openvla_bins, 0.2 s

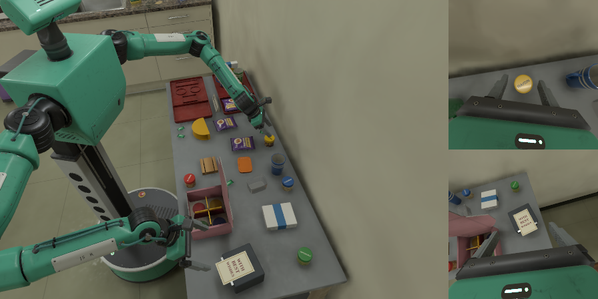R -57 283 810, 68 46 57, 9 72 -69, 110. L 222 -99 1373, 63 57 52, -14 74 -65, 66. Base. Camera 1045, -5 -68 -73

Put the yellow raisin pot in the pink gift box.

128 128 128 128 128 128 255 128 144 141 128 128 128 143 128 128 128
